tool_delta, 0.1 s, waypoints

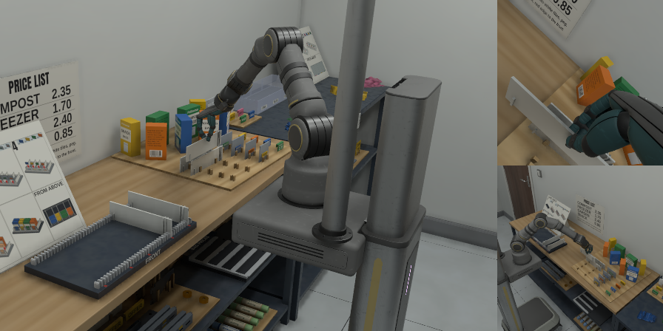R -97 628 1830, 0 100 -8, -87 4 49, 0, tips 11 31 105, 17 43 104, 4 43 103. Base. Camera 757, 2 36 93, 100 -6 0

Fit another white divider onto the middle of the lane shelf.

R628527453522529507500t501511496i500494498m500495497 B501501500
